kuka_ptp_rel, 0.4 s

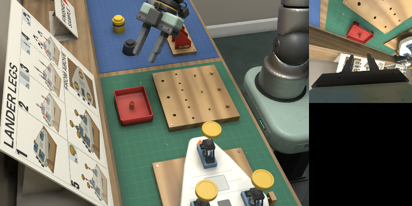R joints 98 26 104 124 1 29 -41, 497 30 163, 51 43 -75, -64 77 0, 40. Torso joints 373. Camera 641 798 796, -15 -67 -72, -98 21 1

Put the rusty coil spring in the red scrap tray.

PTP_REL {A1 0.80, A2 0.10, A3 0.81, A4 -0.23, A5 -0.12, A6 0.60, A7 0.18}
